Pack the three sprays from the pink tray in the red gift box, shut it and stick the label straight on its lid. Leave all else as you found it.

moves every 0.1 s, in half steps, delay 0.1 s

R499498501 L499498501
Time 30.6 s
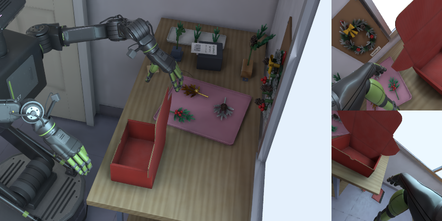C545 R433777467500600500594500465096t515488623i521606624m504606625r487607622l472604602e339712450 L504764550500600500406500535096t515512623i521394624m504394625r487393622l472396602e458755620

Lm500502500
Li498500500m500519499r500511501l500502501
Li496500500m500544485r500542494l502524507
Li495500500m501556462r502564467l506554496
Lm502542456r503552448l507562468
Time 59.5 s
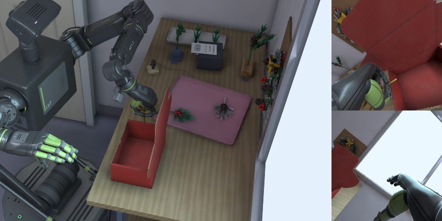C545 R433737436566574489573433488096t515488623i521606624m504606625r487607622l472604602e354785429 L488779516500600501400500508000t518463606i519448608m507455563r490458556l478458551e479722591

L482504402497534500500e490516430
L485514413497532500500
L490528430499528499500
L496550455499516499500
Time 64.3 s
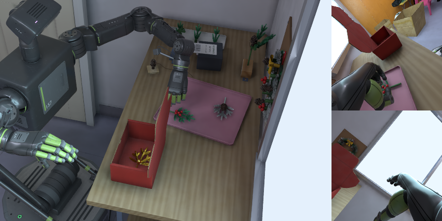C545 R434737437566574489573433488096t515488623i521606624m504606625r487607622l472604602e354785429 L515804563500600500519500598011t518472606i517435608m507457574r490459566l478460559e480760647

L499534501
hold
hold
L499498501
L500500500
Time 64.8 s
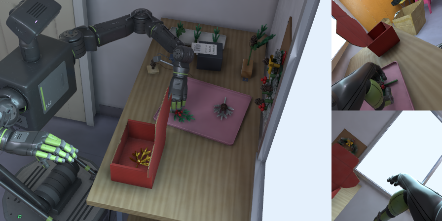C545 R433737437566574489573433488096t515488623i521606624m504606625r487607622l472604602e354785429 L515807563500600499519501598011t518472606i517435608m507457574r490459566l478460559e480762648

L499502499
L500506497
L500508497
L500508497
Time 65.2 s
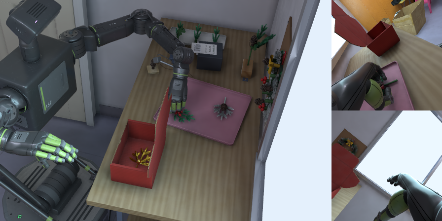C545 R433737437566574489573433488096t515488623i521606624m504606625r487607622l472604602e354785429 L515809562500600499519500598011t518472606i517435608m507457574r490459566l478460559e480762647

L499508496501500501500
L500508497
L500508497
L500508500
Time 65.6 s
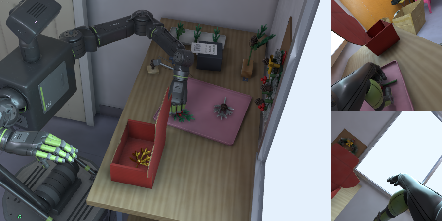C545 R433737437566574489573433488096t515488623i521606624m504606625r487607622l472604602e354785429 L515811561499600500519500598011t518472606i517435608m507457574r490459566l478460559e481763646

L499510501
L500510503
L500508503
L499498501
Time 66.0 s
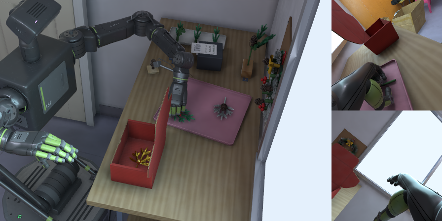C545 R433737437566574489573433488096t515488623i521606624m504606625r487607622l472604602e354785429 L515813561499600500519500598011t518472606i517435608m507457574r490459566l478460559e481764646

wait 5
L501500501
Lt500495500i501505500
hold
Li501505500
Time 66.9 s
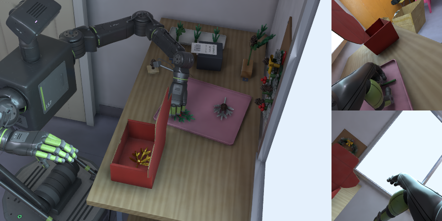C545 R433737437566574489573433488096t515488623i521606624m504606625r487607622l472604602e354785429 L515812561499600500519500598006t518468606i518438608m507457574r490459566l478460559e481764646

Li500505500
Li500505500
Lt499498500i500505500
Lt500497500i501505500
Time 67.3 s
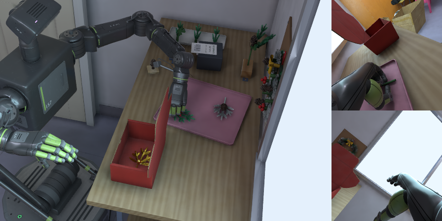C545 R433737437566574489573433488096t515488623i521606624m504606625r487607622l472604602e354785429 L515812561499600500519500598002t518466606i518442608m507457574r490459566l478460559e481764646

Lt500497500i501505500
Lt500497500i501505500
Lt500501500i500501500
Lt500499498i500502498r500500499
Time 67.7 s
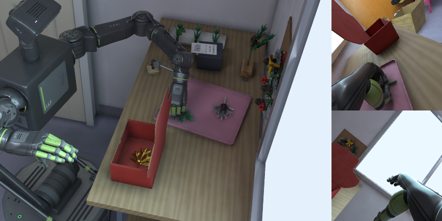C545 R433737437566574489573433488096t515488623i521606624m504606625r487607622l472604602e354785429 L515812561499600500519500598000t518464607i519446609m507457574r490459566l478460559e481764646

Lt501496497i501504497m500500497r500500497l501500498
Lt501494497i501505497
Lm500500497r500500497l501500497
Lt500496499m500500497r500500497
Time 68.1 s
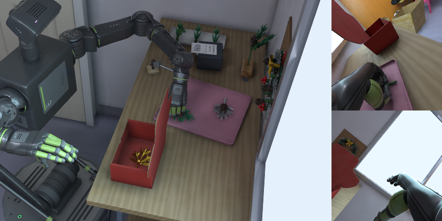C545 R433737437566574489573433488096t515488623i521606624m504606625r487607622l472604602e354785429 L515813561499600500519500598000t518463605i519447607m507457571r490460563l479460557e481764646

Lt500498499i500503499m500500497l500500498
Lm500500497r500500497l500500498
Lm500500497r500499498l500499498
L500490500
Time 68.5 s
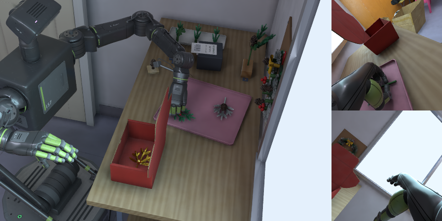C545 R433737437566574489573433488096t515488623i521606624m504606625r487607622l472604602e354785429 L515812561499600500519500598000t518464606i519448608m507456568r490459560l479460554e481764646

L500474500
L499438501t501496499i501504498
L497408503t501495498i501505497m500499499r500499499l500500499
L493398507500498500500i501506497r500499498
